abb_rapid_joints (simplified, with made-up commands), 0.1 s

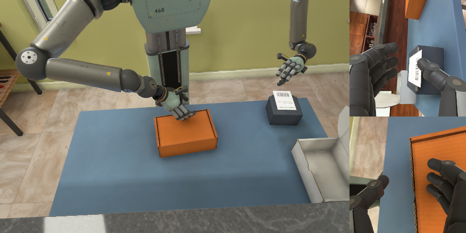R joints 69 49 -102 126 -37 -6 163, 329 -11 117, -10 65 -75, 97 -8 -21, 59, tips 0 -39 145, 23 38 147, 0 38 147, -23 38 147. L joints -11 76 -71 68 84 64 99, 287 448 110, 53 -84 -11, -14 5 -99, 29, tips 0 24 145, 23 -23 147, 0 -23 147, -23 -23 147. Torso joints 806. Base. Camera 977 -178 858, -63 11 -77, 24 97 -6
T_ROB_R: MoveAbsJ [69.4,49.4,-102.3,126.2,-37.4,-5.7,162.8], v10, fine, tool0;
T_ROB_R: g_MoveTo 59.2;
T_ROB_R: Set_thumb [0.0,-39.3,144.9];
T_ROB_R: Set_index [23.0,38.0,146.5];
T_ROB_R: Set_middle [0.0,37.7,146.5];
T_ROB_R: Set_ring [-23.0,37.7,146.7];
T_ROB_L: MoveAbsJ [-11.4,75.7,-71.0,68.3,83.5,63.8,99.2], v10, fine, tool0;
T_ROB_L: g_MoveTo 29.3;
T_ROB_L: Set_thumb [0.0,24.2,144.9];
T_ROB_L: Set_index [23.0,-23.1,146.5];
T_ROB_L: Set_middle [0.0,-22.8,146.5];
T_ROB_L: Set_ring [-23.0,-23.3,146.5];
Set_torso [806.0];
Set_base [0.0,0.0,0.0];

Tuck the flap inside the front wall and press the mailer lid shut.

T_ROB_R: MoveAbsJ [69.0,49.2,-102.4,125.2,-37.0,-5.1,162.2], v40, fine, tool0;
T_ROB_R: g_MoveTo 59.6;
T_ROB_R: Set_thumb [0.0,-38.9,144.9];
T_ROB_R: Set_index [23.0,38.0,145.7];
T_ROB_R: Set_middle [0.0,38.0,146.6];
T_ROB_R: Set_ring [-23.0,56.6,146.7];
T_ROB_L: MoveAbsJ [-12.9,74.3,-68.2,66.8,83.1,65.1,99.7], v150, fine, tool0;
T_ROB_L: g_MoveTo 29.8;
T_ROB_L: Set_thumb [0.0,24.0,144.8];
T_ROB_L: Set_index [23.0,-23.2,146.5];
T_ROB_L: Set_middle [0.0,-22.3,146.8];
T_ROB_L: Set_ring [-23.0,-23.2,146.6];
Set_base [0.1,0.0,0.0];
